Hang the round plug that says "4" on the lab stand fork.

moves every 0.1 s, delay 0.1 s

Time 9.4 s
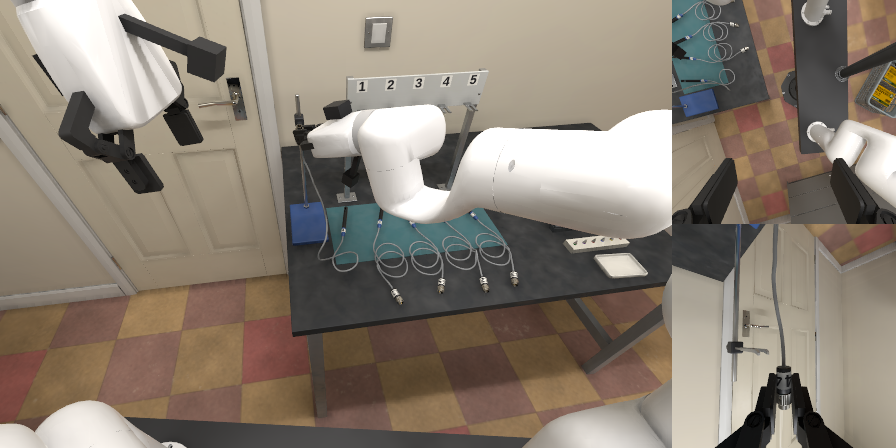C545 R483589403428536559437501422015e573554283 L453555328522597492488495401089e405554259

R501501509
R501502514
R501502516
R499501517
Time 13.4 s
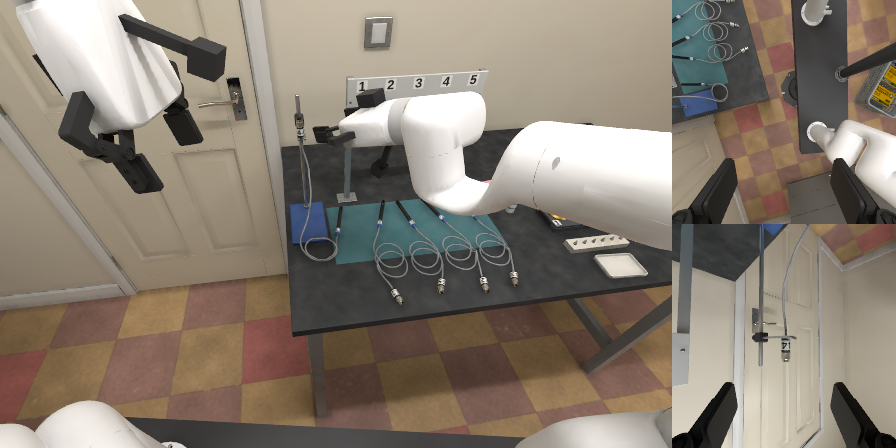C545 R498583403427536559437500422089e576552276 L453555328522597492488495401089e405554259

R510496492
R505498496
R503499498
hold
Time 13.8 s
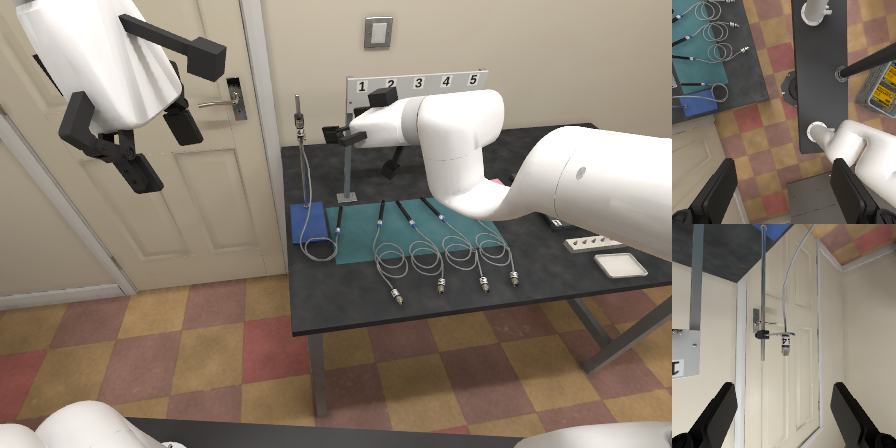C545 R502582400427536559437500422089e577552270 L454555328522597492488495401089e405554259

hold
hold
hold
hold
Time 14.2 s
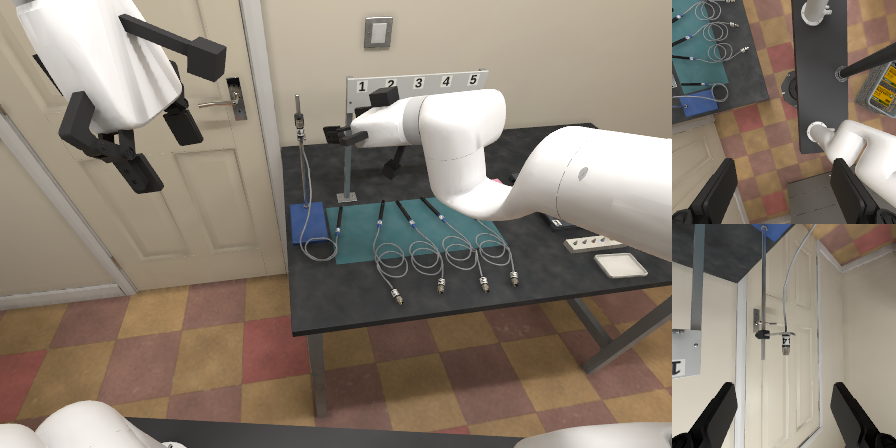C545 R502582400427536559437500422089e577552269 L453555328522597492488495401089e405554259

hold
hold
hold
hold
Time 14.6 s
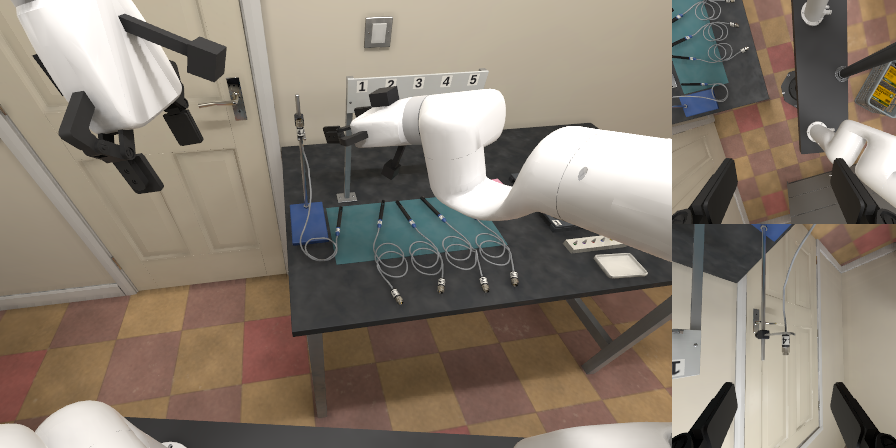C545 R502582400427536559437500422089e577552270 L453555328522597492488495401089e405554259

done
